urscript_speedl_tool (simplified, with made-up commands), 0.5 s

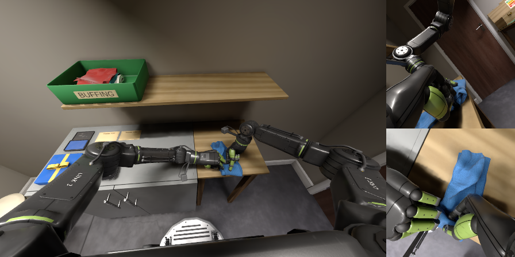R 179 611 284, -19 58 -79, -12 79 61, 2, tips 15 33 125, 17 53 126, 6 45 63, -10 43 56, -22 42 51. L 142 603 279, 66 75 -3, -75 66 5, 0, tips 21 -44 80, 17 -48 124, 6 -43 74, -10 -40 66, -22 -38 60. Base. Camera 1441, 0 75 67, 100 0 0

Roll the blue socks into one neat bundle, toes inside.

right: speedl(in_tool([-0.001, -0.006, 0.001, 0.00, 0.00, 0.00]), a=5)
right: rq_move(255)
right: set_thumb([-0.001, -0.029, 0.007])
right: set_index([-0.007, 0.042, 0.009])
right: set_middle([0.000, 0.000, 0.016])
right: set_ring([0.000, -0.002, 0.012])
right: set_little([0.001, -0.003, 0.012])
left: speedl(in_tool([0.000, 0.001, 0.003, 0.00, 0.00, 0.00]), a=5)
left: rq_move(255)
left: set_thumb([0.000, 0.000, 0.000])
left: set_index([0.000, 0.000, 0.000])
left: set_middle([0.000, 0.000, 0.000])
left: set_ring([0.000, 0.000, 0.000])
left: set_little([0.000, 0.000, 0.000])
set_base([0.000, 0.000, 0.000])
